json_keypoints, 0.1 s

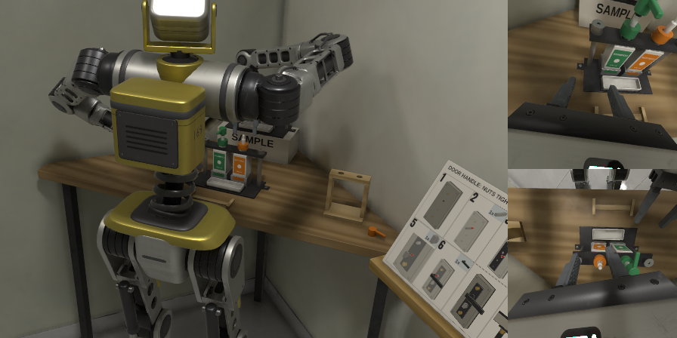R 415 -33 202, -14 -3 -99, -21 98 0, 47. L 355 120 89, 77 -15 -61, -19 -98 0, 60. Base. Camera -1036 -500 848, 85 26 -45, 31 -95 5
{"right": {"points": [432.5, -29.3, 321.0, 422.4, -65.5, 202.1, 408.1, 0.5, 202.4]}, "left": {"points": [262.0, 138.2, 162.8, 347.3, 81.1, 88.9, 362.7, 159.6, 89.3]}, "base": [0.0, 0.0, 0.000]}

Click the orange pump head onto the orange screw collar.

{"right": {"points": [407.7, -75.5, 307.2, 401.9, -112.3, 188.2, 382.5, -47.7, 188.3]}, "left": {"points": [262.2, 138.1, 162.9, 347.5, 81.0, 89.0, 362.9, 159.5, 89.4]}}
